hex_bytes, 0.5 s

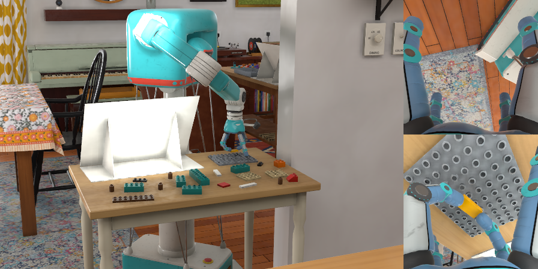R 124 563 2107, -1 100 1, -87 0 -49, 26, tips 0 -20 112, 87 0 116, 0 19 111, -86 0 117. L -97 862 2735, 5 100 -6, 80 -8 -59, 126, tips 0 73 123, 73 0 123, 0 -73 123, -73 0 123. Base. Camera 1339, 0 23 97, 100 0 0

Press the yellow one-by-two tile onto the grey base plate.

89C8668837F680E9FFE90800800800800800800800800800800800800800800800800800800000800800800800800800800800800800800800800800800
